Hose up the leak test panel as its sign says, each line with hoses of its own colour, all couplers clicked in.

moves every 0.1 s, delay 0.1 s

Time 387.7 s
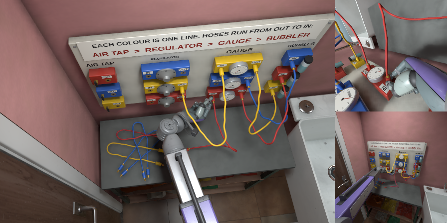C567 R544761373560473575537593504000t517543620i516566623m507532570r492529564l483531556e508746313

R502501499i499501500r499500500l499500500
R502502499r499500500l500500501
R502503499t500501499i500501500r500500501l501500501
R501502496t500500499i500503500r501500500l501500500
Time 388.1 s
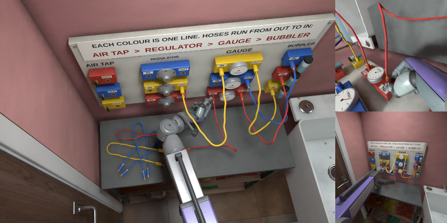C567 R544762373560472575537593504000t516539621i515567623m507532570r492529564l482531556e508747313

R499502492t500493499i500506500m500500504r500500503l500500502
R497502485t499489499m499501506r499501506l500500508
R494501480t499488500i500502500m499502512l500500506
R490495475t499494501i500499500m499502507l500501509
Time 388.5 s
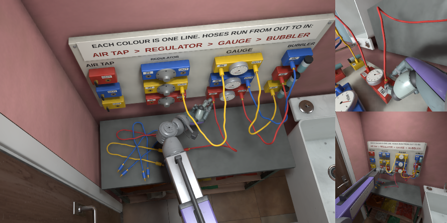C567 R543763370560473575537593504005t516532621i515572623m507532573r492529567l482531559e508748310

R488490474i500498500m500501504r500500505l500501505
R492491482i500497500m500501503r500500505l500501504
R497495492m500501503r500501504l500501502
Rm500501503r500501503l500501502
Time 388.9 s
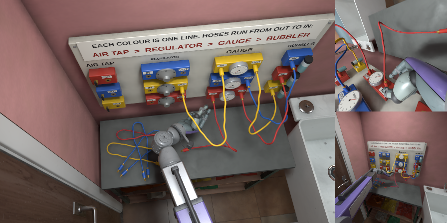C567 R539761361560473575537593504011t515526622i515570623m507534581r492530574l482531567e505746302

Rm500502504l500501504
hold
R500501496501501502500t500501500i500499500l500500502
R497503489502502504500
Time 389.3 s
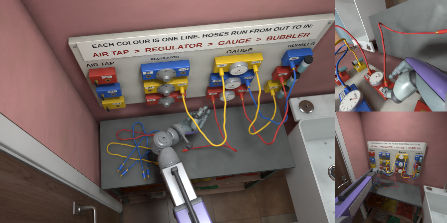C567 R539760361560473575537593504011t515526622i515569623m507536586r492531578l482532570e505746301

R494505486503504508500
R493507487504507511500m500500501
R493509490505509514500
R494511492506510516500
